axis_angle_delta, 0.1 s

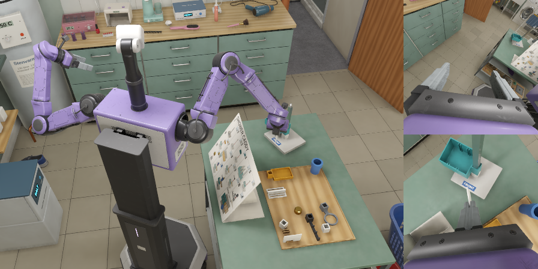R 419 -511 166, 42 0 -91, 5 -100 2, 2. L 316 452 419, 61 -50 -62, -57 -82 10, 94. Base. Camera -881 -658 1419, 65 28 -70, 36 -93 -3

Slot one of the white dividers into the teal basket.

right position: 4.5 1.5 -0.5; rotation: -0.01 -0.04 -1.00 12.5; gripper: 0.0
left position: 0.0 0.0 0.0
base: 0.0 0.0 0.0
